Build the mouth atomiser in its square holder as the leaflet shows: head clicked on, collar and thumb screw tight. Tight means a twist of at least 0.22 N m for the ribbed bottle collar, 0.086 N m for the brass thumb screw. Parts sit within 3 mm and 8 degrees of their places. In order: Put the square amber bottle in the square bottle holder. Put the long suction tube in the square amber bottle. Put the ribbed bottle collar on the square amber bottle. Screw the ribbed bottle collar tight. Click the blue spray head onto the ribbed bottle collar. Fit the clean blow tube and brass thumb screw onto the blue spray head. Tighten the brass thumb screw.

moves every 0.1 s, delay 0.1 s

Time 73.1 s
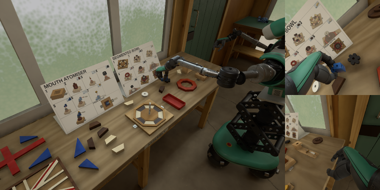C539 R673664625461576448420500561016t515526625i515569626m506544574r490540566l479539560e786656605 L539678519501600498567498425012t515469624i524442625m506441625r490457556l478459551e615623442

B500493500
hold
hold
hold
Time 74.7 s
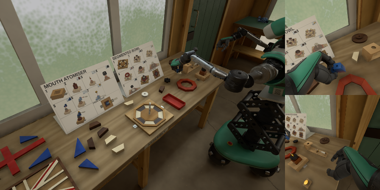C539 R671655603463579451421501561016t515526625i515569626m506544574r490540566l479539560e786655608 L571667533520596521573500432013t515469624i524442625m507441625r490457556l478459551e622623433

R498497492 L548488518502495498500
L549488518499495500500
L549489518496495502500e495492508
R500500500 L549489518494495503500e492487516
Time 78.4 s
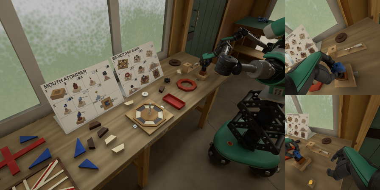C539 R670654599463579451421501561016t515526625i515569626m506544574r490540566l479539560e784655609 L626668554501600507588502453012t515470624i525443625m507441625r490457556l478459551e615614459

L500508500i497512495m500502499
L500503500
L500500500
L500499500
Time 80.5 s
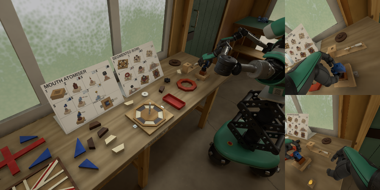C539 R670654599463579451421501561016t515526625i515569626m506544574r490540566l479539560e784655609 L626669554501600506588502453037t515480624i524427626m507428625r490459564l478460557e615615460

L501472500m499499500r500500502l500500502e502487498
L503466500r500501501
L509468503502501498500
L516479506505502496500
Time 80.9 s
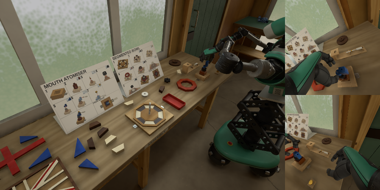C539 R670654599463579451421501561016t515526625i515569626m506544574r490540566l479539560e784655609 L627657554501600507588502453038t515480624i524427626m506427625r490460566l478460559e616611459

R500500500 L525490511507504494500
L535497514508505494500l501501501
L541501516506505495500e499496519
L541503516502505498500e501491529
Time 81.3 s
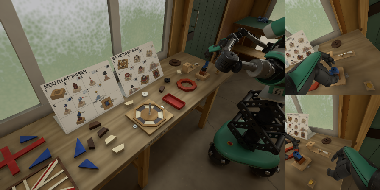C539 R670654599463579451421501561016t515526625i515569626m506544574r490540566l479539560e784655609 L639653559509598516585500448038t515480624i524427626m506427625r490460566l479461559e616610461

L537510515497505501500e503491537
L534522513494504503500e505494542
L530534512493503505500
L526541511493503505500
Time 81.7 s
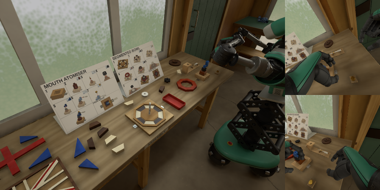C539 R670654599463579451421501561016t515526625i515569626m506544574r490540566l479539560e784655609 L654660565508599511582500443038t515480624i524427626m506427625r490460566l479461560e617606476

L522542508494502505500
L518537506495502504500
L514529505496501503500
L510521504496501502500e508504520
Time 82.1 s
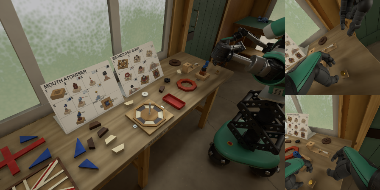C539 R670654599463579451421501561016t515526625i515569626m506544574r490540566l479539560e784655609 L662676569502600502580500440038t515480624i524427626m506427625r490460566l479461560e620610493

L506513502498501502500
L503505501
hold
hold
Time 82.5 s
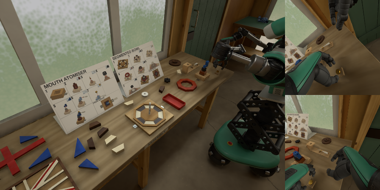C539 R670654599463579451421501561016t515526625i515569626m506544574r490540566l479539560e784655609 L664681569499600499580500439038t515480624i524427626m506427625r490460566l479461560e622612499

hold
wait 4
Le502494501
L501499500e505483502
Le509474503
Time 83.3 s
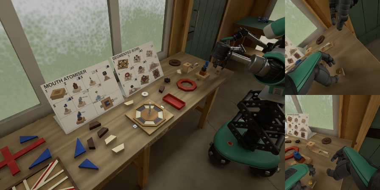C539 R670654599463579451421501561016t515526625i515569626m506544574r490540566l479539560e784655609 L664681569499600500580500439038t515480624i524427626m506427625r490460566l479461560e622611499

Le511471503
Le512472502
hold
hold
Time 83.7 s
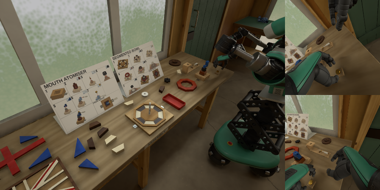C539 R670654599463579451421501561016t515526625i515569626m506544574r490540566l479539560e784655609 L664681569499600500580500439038t515480624i524427626m506427625r490460566l479461560e627600500

hold
hold
hold
L500510499t500498500i500502500e500503503
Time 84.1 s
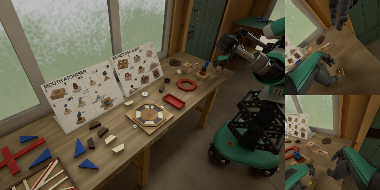C539 R670654599463579451421501561016t515526625i515569626m506544574r490540566l479539560e784655609 L664681569500600500580500440038t515480624i524427626m506427625r490460566l479461560e627599500

L499519499t500493499i500504499m500503499r500499499l500499499e501505506
L499521499t500498500i500502500m500501500r500499500
L500516499m500501500l500499500
L500508500i500499500r500500501l500500501
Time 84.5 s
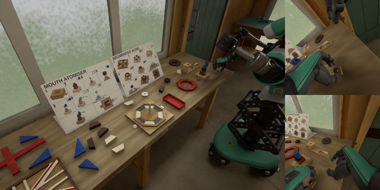C539 R670654599463579451421501561016t515526625i515569626m506544574r490540566l479539560e784655609 L664687569500600499580500439031t515475624i524430625m506429625r490460565l479461559e627601502

hold
L500500500t500501500
hold
hold
hold
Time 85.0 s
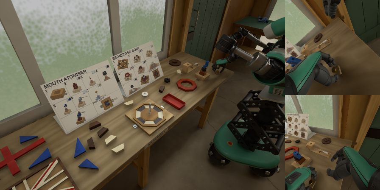C539 R670654599463579451421501561016t515526625i515569626m506544574r490540566l479539560e784655609 L664689569500600500580500440034t515478624i524429625m506428625r490460566l479461560e627602503

hold
R496501499e498498501
R488503499498501501500e494498503
R480505499496502502500e489498504
R473508498494502503500e484497505
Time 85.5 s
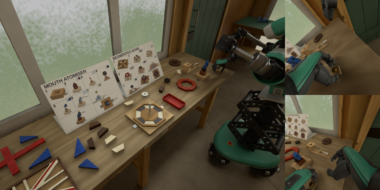C539 R666655599462578450421501562016t515526625i515569626m506544574r490540566l479539560e783655609 L664689569500600500580500440034t515478624i524429625m506428625r490460566l479461560e627602503

R467510497493503503500e480495506
R462514496493504503500e476493506
R459518495494504502500e473490507
R459520495496504502500e472487507
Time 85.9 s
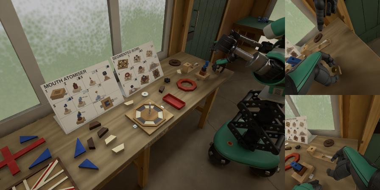C539 R652660597457571444424505565016t515526625i515569626m506544574r490540566l479539560e774653612 L664689569499600500580500440034t515478624i524429625m506428625r490460566l479461560e627602503

R460523497497504502500e472485506
R463524499499504501500e472482505
R467524502501504501500e473481504
R473523505503504501500e476481503
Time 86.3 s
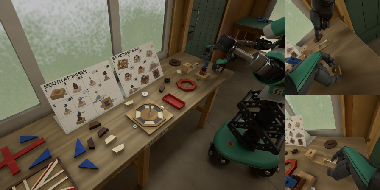C539 R635669596453569444427506568016t515526625i515569626m506544574r490540566l479539560e762647614 L664689569499600500580500440034t515478624i524429625m506428625r490460566l479461560e627602503

R478520509504503501500e480481502
R483516510504503500500e483482501
R488512510504502500500e486485500
R493508508503502500500e491489500
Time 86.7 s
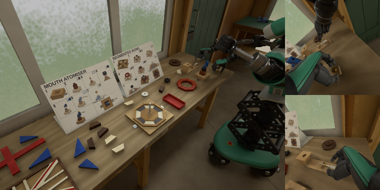C539 R626678599451571449430502571016t515526625i515569626m506544574r490540566l479539560e753639615 L664689569499600500580500440034t515478624i524429625m506428625r490460566l479461560e627602503

R496504505502501500500e495493500
hold
R500500501
hold
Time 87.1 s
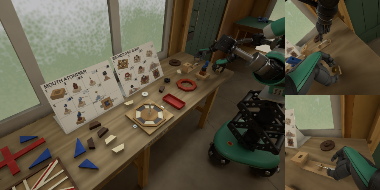C539 R625679601450572452430500572016t515526625i515569626m506544574r490540566l479539560e751636615 L664689569500600500580500439034t515478624i524429625m506428625r490460566l479461560e627602503

hold
R500506500500501500500
R501513499
R500517498501501499500
R499516497
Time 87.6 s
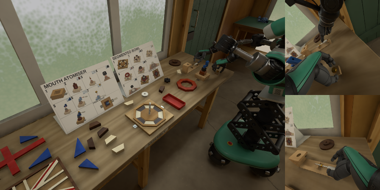C539 R625683601450572452431500573016t515526625i515569626m506544574r490540566l479539560e751637614 L664689569500600500580500440034t515478624i524429625m506428625r490460566l479461560e627602503

R498513497
R498510498
R499505499
hold
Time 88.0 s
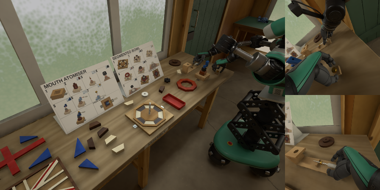C539 R624688601450573453432500573016t515526625i515569626m506544574r490540566l479539560e749641614 L664689569500600500580500440034t515478624i524429625m506428625r490460566l479461560e627602503

hold
Rt500503500i500497500 Lt500497500i500502500m500502500
Rt500505500i500494500 Lt500495500i500504500m500504500
Rt500505500 Lt500495500i500504500
Rt499505500i500494500 Lt500495500i500504500m500504500
Rt499504500i500494500 Lt500496500i500504500m500504500
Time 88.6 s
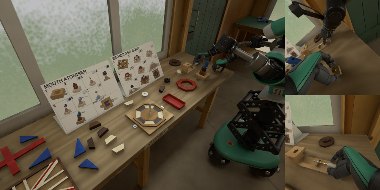C539 R624688601450573453432500573009t515530625i515564626m506544574r490540566l479539560e749641613 L664689569500600500580500440027t515474624i524432625m506431625r490460566l479461560e627602503

Rt500505500i501494500 Lt500496500i500504500m500504500
Rt500505500i501494500 Lt500496500i500504500m500504500
Rt500501499i500498499 Lt500496500i500505500m500504500
Rt501505498i501494498m500500499r500500499l500500499 Lt500496500i500505500m500504500
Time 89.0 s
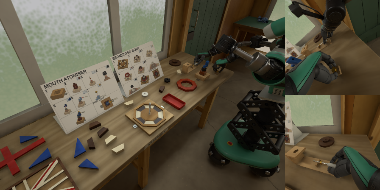C539 R624688601450573453432500573003t515533625i516559626m506544574r490540566l479539560e749641613 L664689569500600500580500439017t515469624i524437625m506436625r490460566l479461560e627602503

Rt501510497i501490496m500500497r500500497l500500497 Lt500501500i500505500m500504500
Rt501512496i502488496 Lt500498499i500501500m501500500
Rm500500497r500500497 Lt501492498i499502499m500501499r500500499l500500499
Rt501512496m500500497r500500497l501501498 Lt502485496i499504498m500503498r500500497l500500497
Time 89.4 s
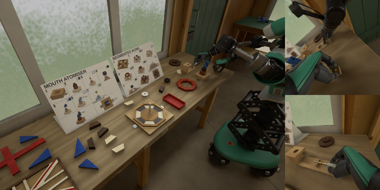C539 R624688601450573453432500573002t515534624i516558625m506544572r490540564l479540557e749641613 L664689569500600500580500439015t515469625i524440626m506439625r490460566l479461560e627602503

Rm500500497r500500497l501501498 Lt502484495i498506497m500506497l501500497
R500498499t501511497m500500497r500500497l501501498 L500498500i499507497r500500497
R500490500m500500497r500500497l500500498 L500489500i499508498m500507498r500500497l501499498
R501480499e503488503 L499478499t501487496i499508498l500500498
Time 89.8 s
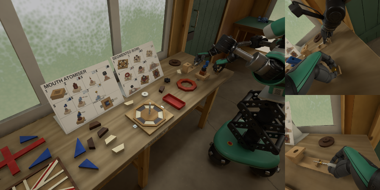C539 R624688600450573453432500573001t515534624i516557626m506544569r490540561l479541555e749641613 L664689569500600499580500439012t515466624i524439625m506439625r490460563l479461557e627602503

R507472496502500502500m500500497r500501497l500500498e510487504 L493468495502500498500r500500497l500500498
R516470492504501504500e519491505 L487461490504501496500m499507497r500500497l500500498
R527469485507501506500 L479457485507502494500
R535472479509501508500m500501497r499501499l500501498 L474457481509502493500r500499497l500499498
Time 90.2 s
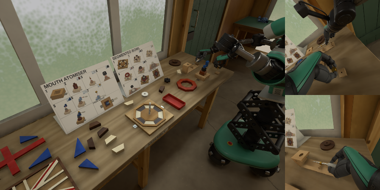C539 R627678599448573455432496573002t515534624i516557625m506544565r491541557l479541553e753637615 L661677567502600502579500439012t515466624i524440625m506439625r490460560l479460555e625597493

R539477474511500510500 L470457480510501492500e487502427
R540481471512499511500 L469458479510501492500
R538484470512499511500r500502499e535508497 L467462478510502492500r499499498l500499498
R534486471510500510500 L464467476510502491500
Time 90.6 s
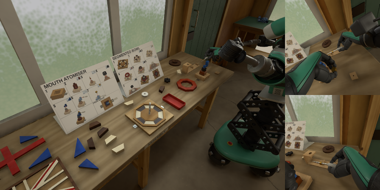C539 R642668590437571467435476572002t515534624i516557625m507545563r490541556l478542551e770639616 L650659560513598516578500437011t515466624i524440625m506439625r491459557l479459553e619598464

R525489474508500508500 L459474474510502491500
R516492477506499506500 L455480472511502491500r500498499
R504496482504499503500 L454489470511502491500
R495498487 L453495469510501491500
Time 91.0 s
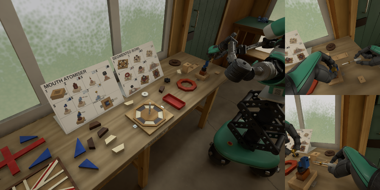C539 R653663580429566476439459568002t515534624i516557625m507545562r490543556l478542551e778643614 L635648550526592530576500435011t515466624i524440625m506439625r490458556l478458551e622613435

R493500493 L452501470509501491500
L452504470508502492500
L454507470507502494500
R501499500500500501500 L455509471505502496500e514516487
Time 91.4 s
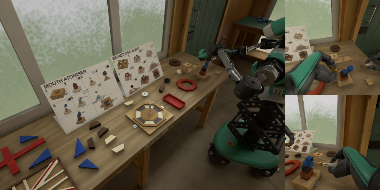C539 R651662577429566477439458567002t515534624i516557625m507545562r490543556l478542551e775644614 L616647538539582541574499433011t515466624i524440625m506439625r490457555l478458551e632626419

L457512473503501497500
R500500500 L460512476502501498500
L467512479501501499500
L473510482501501500500
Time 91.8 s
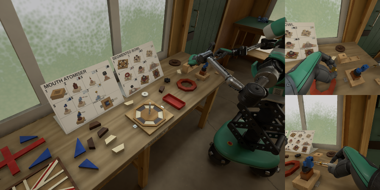C539 R652662577428565477439457567002t515534624i516557625m507545562r490543556l478542551e775645614 L598651526544578545573499432011t515466624i524440625m506439625r490457555l478458551e636631415

L480508486
L485505490500501500500
L492502495
hold
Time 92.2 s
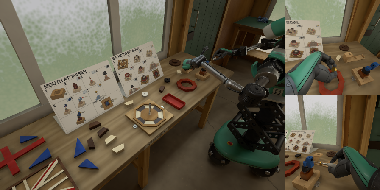C539 R651662577428565477439457567002t515534624i516557625m507545562r490543556l478542551e775645614 L589655520545577546572499430011t515466624i524440625m506439625r490457555l478458551e636631415

hold
hold
R498500500498502501500
R496500499497503502500t503512496
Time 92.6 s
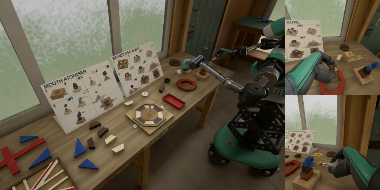C539 R651662577428565477439457567002t515534624i516557625m507545562r490543556l478542551e775645614 L588655520545577545572499430011t515466624i524440625m506439625r490457555l478458551e636631415

R493500496
R492500493e487502500
R491500491500501500500e485501500
R491500491t501511497e484503500 L500500500e500502501
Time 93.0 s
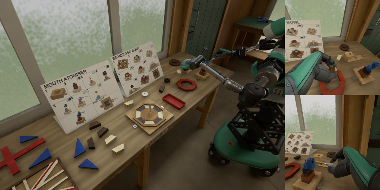C539 R649662575426563477442458570002t516534624i516557626m507545562r490543556l478542551e771647614 L588655520545577545572499430011t515466624i524440625m506439625r490457555l478458551e636631415

R491500491
R490500491
R490498491
R492499492
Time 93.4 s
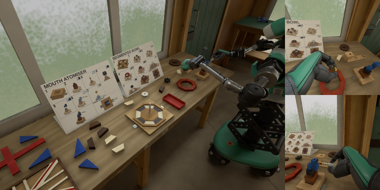C539 R645662572426563477443458571002t515534624i516557626m507545562r490543556l478542551e765648614 L588655520545577545572499430011t515466624i524440625m506439625r490457555l478458551e636631415

hold
R499500498
hold
hold
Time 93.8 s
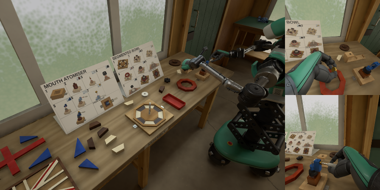C539 R643662569426563477443458571002t515534624i516557626m507545562r490543556l478542551e762649613 L588655520545577545572499430011t515466624i524440625m506439625r490457555l478458551e636631415

hold
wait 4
L507497507498501502500
L516495515496502505500
R500500500 L525493523493504507500
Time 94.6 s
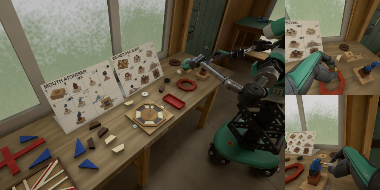C539 R643662569426563477443458570002t515534624i516557626m507545562r490543556l478542551e762649613 L590654522544579544571499430011t515466624i524440625m506439625r490457555l478458551e636631415

L531493528491505509500
L536491533490505511500
L539492535490505512500
L540492535489506513500
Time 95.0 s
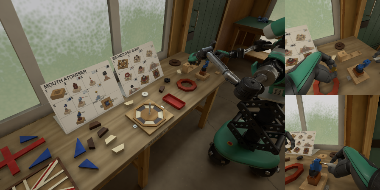C539 R643663569426563477443458571002t515534624i516557626m507545562r490543556l478542551e761649613 L603652533535589530566499425011t515466624i524440625m506439625r490457555l478458551e631626420

L540492534489506514500e482471532
L539493533490505514500e484465536
L538493532491505514500
L536495529491505513500t500487496
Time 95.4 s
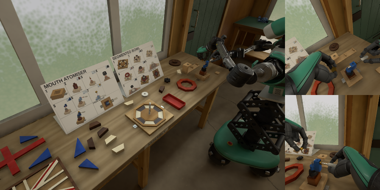C539 R643662569426563477443458570002t515534624i516557626m507545562r490543556l478542551e762649613 L618649547518597513560500420011t515466624i524440625m506439625r490457555l478458551e623614433

L534495527492505512500
L528499523494503510500
L521504517496503508500
L511509509498502504500
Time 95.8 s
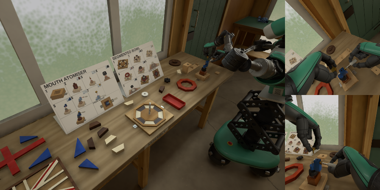C539 R643663569426563477443458571002t515534624i516557626m507545562r490543556l478542551e761649613 L630649557502600502555500417011t515466624i524440625m506439625r490457555l478458551e620602451

L504511503
L501509500500500500500e501498503
Le501498501
hold
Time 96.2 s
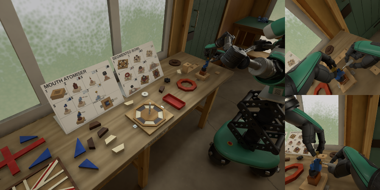C539 R643663569426563477443458571002t515534624i516557626m507545562r490543556l478542551e761649613 L632653558500600500554501416011t515466624i524440625m506439625r490457555l478458551e619600455

hold
L499502498503500502500
L500505498505500503500
L501506498504500502500
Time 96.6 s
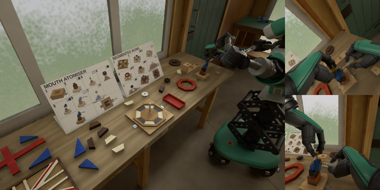C539 R643663569426563477443458571002t515534624i516557626m507545562r490543556l478542551e762649613 L632653558498600503554504416011t515466624i524440625m506439625r490457555l478458551e619600455

L501506499
L500506500
L500505500
hold
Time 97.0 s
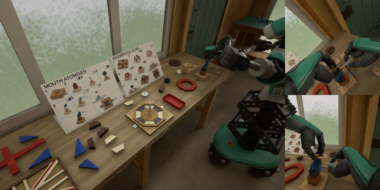C539 R643663569426563477443458571002t515534624i516557626m507545562r490543556l478542551e762649613 L632656558497600505554506416011t515466624i524440625m506439625r490457555l478458551e619602453

hold
hold
L500500499500519501500
L499500499500538500500e500516477
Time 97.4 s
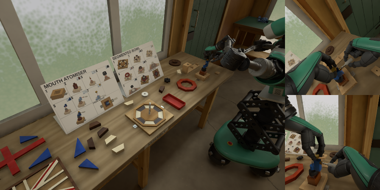C539 R643662569426563477443458571002t515534624i516557626m507545562r490543556l478542551e761649613 L632656558497600505552506415011t515466624i524441625m506439625r490457555l478458551e619602454

L498500498501546500500
L498500499501545500500
L498500500501545500500
Re500500501 L498500501500547499500e492521514
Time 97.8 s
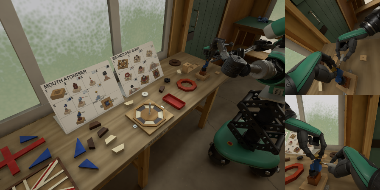C539 R643662569426563477443458570002t515534624i516557626m507545562r490543556l478542551e762649613 L632656558500600506491506401011t515466624i524441625m506439625r490457555l478458551e619609447

L497500500500549499500
L498500500500552499500
L498500501500555499500
L499500501500556499500e497503553
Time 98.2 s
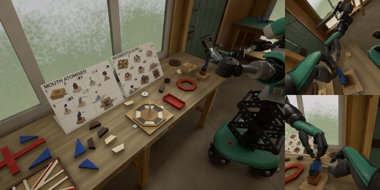C539 R643662569426563477443458571002t515534624i516557626m507545562r490543556l478542551e761649613 L631656558505600504429506430011t515466624i524440625m506439625r490457555l478458551e615615456

L499500501500556499500
L499500501500555500500
L500500502499552500500e511495556
L500500501499534500500
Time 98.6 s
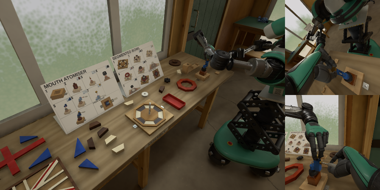C539 R643662569426563477443458570002t515534624i516557626m507545562r490543556l478542551e761649613 L630656558507600500400507501011t515466624i524441625m506439625r490457555l478458551e615617478

hold
hold
hold
hold
